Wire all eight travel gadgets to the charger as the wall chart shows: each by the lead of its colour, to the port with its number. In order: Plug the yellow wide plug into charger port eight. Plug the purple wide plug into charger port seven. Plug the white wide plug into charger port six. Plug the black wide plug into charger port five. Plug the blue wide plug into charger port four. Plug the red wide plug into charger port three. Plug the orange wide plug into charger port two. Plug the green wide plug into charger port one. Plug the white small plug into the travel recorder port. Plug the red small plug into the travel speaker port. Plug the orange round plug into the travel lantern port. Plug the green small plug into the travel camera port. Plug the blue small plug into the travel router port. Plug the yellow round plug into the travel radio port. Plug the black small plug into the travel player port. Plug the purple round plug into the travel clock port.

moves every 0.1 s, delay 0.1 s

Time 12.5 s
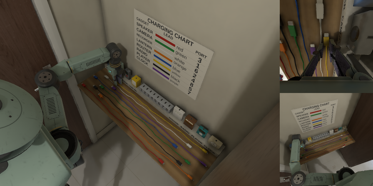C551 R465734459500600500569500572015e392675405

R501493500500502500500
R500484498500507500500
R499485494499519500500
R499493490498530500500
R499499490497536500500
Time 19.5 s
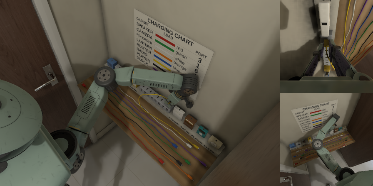C551 R540713405482594530428508431015e463666401

R500515502
R500516502
R500516502
R499514502
R499509502
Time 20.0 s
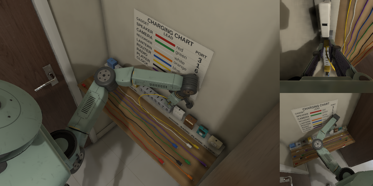C551 R541714405482594530428508431015e463666401

R500504501
R500502501
hold
hold
R499502501500500500510
R499502501500500500509
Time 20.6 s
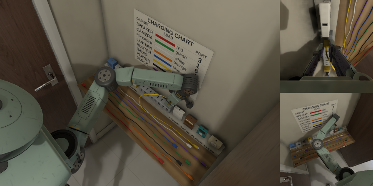C551 R541714405482594529428507431015e463666401

hold
hold
R501494497e503501499
R502482493499499500500
R499471490497494496500
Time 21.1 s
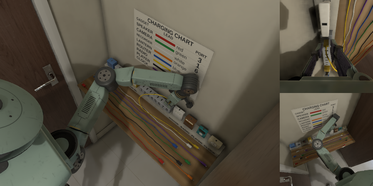C551 R541712404482594529428507431024e463666401

R493464488495486488500
R485464491492478482500
R479469495490472479500
R473477501490467480500
R467486509492463485500
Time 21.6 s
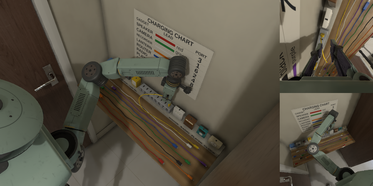C551 R534695400502599514462513409024e450661404

R464494515494461490500
R462499519495459494500
R463501521495459496500
R464501521495460497500
R464501521496460498500
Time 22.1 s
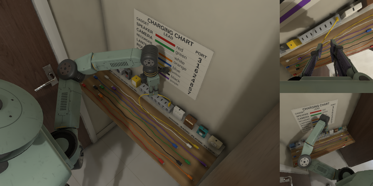C551 R514692409510599509537505407024e424660407

R462502521496459498500e464497494
R462503522496459497500e464499493
R462505524496458497500
R462508526496459499497
R462512528496459500500
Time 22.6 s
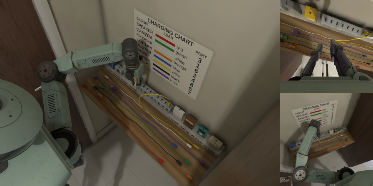C551 R493694421508599509592496460024e403658402

R463516529496459500500
R465518529495460501500
R466520530495460501500e485507497
R465524531496459501500e486519503
R470531527496464502500e488521504
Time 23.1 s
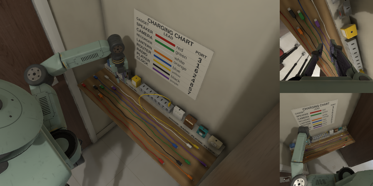C551 R472704437503600504593496537021e391659398

R474541523497470502500
R483542515498480501500
R492536507499490500500
R498523502
R500509500
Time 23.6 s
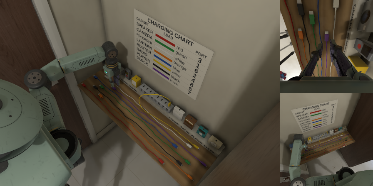C551 R462724445500600499571500571021e385669399

R500501500501500500500
hold
hold
R501511500
R502522500
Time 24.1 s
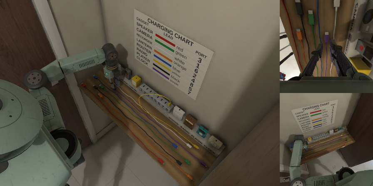C551 R462725446500600500570500571021e385670399

R502524499
R501517500
R500509500
R500503500500500500492
hold
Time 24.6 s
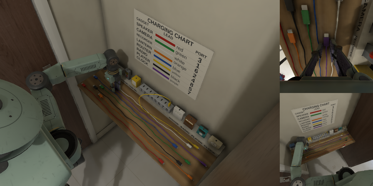C551 R463734445500600500571500571021e384674401

hold
R500500500500500500495
R500498500
R500490500500502500500
R500482500500507500500
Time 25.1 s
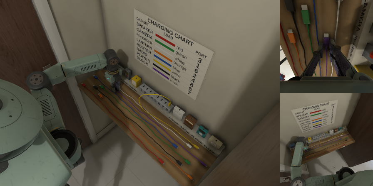C551 R463734445500600500571500571015e384674401

R500486499499518500500
R501494500498529500500
R500498501497536501500
R499499502498538501500
R498500503498538500500
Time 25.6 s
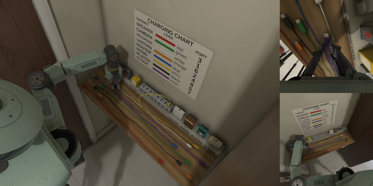C551 R463728446499600497595502530015e386674401

R498500505497538500500
R498499507497539500500
R498499509498539500500
R499499511498538500500
R501500511498535500500e510494503
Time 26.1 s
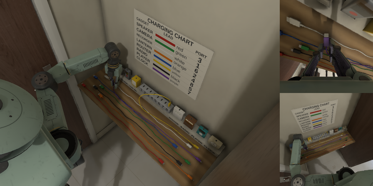C551 R462728449496600494591501460015e389678404

R503504511499527500500e510494503
R504507510500517500500
R503506506500508500500
hold
hold
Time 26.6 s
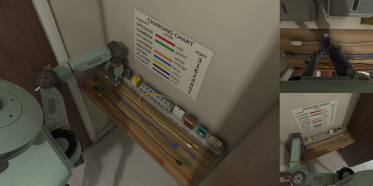C551 R463730454494600494571500430015e393677406

R500500500500500500500
hold
hold
R503501503
R507502506499501500500
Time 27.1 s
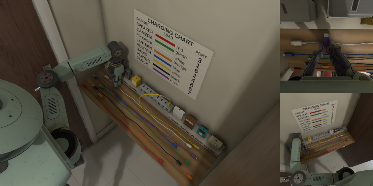C551 R463730454494600494571500430015e393677406

R507503506
R505501505
R503498503
R502496502501500499500
R502494502
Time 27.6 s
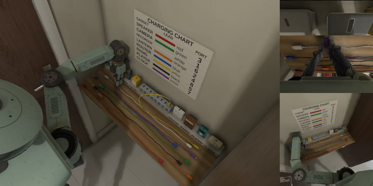C551 R466731456493600493570500429015e397678408

R502492503
R503491503502499498500
R504490503504499497500
R505490504505500496500
R506489506505500494500
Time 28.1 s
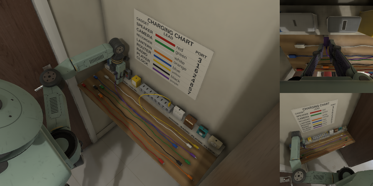C551 R467726457495600496571500429016e397676407

R507491506506500493500
R506493506506500493500
R504496504504500496500
R501497501502500498490
R497490495501502500500
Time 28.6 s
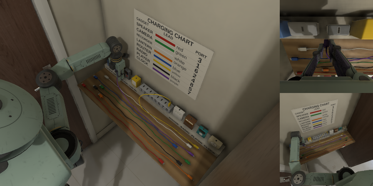C551 R469723460504600504571500429015e394676406

R493481489499505501500
R498471482497513504500
R508467476496522506500
R525472471497529507500
R538482467498533506500
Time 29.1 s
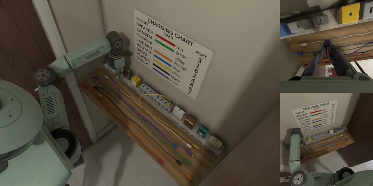C551 R470710451499600500551501414015e395670404

R544487466499534505500
R546488466499535505500
R548488467499534505500
R549489470500533505500
R552493470501536507500
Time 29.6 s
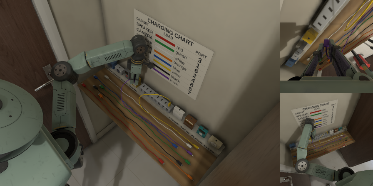C551 R495703433489599502488501401015e415664408

R552498470503536509500
R552504471506534509500
R551508472507531508500
R549509471507522504500
R542509473506510499500
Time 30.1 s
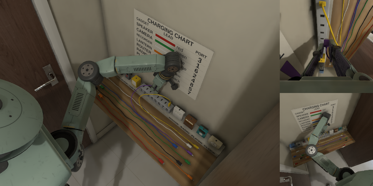C551 R524704417479596521432501427015e445661405

R529512481504503497500
R516514490502501497500
R505510497
R501503500
hold
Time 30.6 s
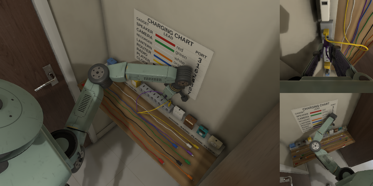C551 R535709410483595527428507431015e456663403

hold
hold
hold
hold
hold
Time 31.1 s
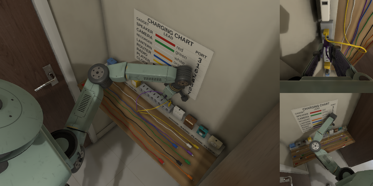C551 R535709410484595527428507431015e456663403

hold
hold
R501503499503499503500
R501506498506499506500
R501506498504500505500
R500504500
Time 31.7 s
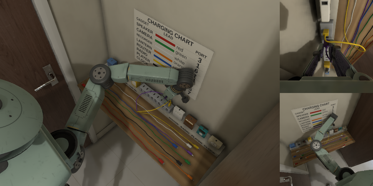C551 R536710410479593531428507431015e459663402

R500504501
R500504500
R501505500
R501507500
R500510501
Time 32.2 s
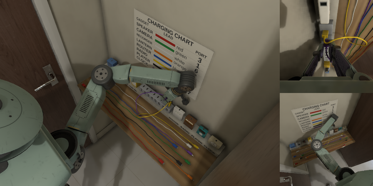C551 R535712410477592532428506431015e460663402

R500513501500500500500
R499515502
R499514502
R499515502
R500516501
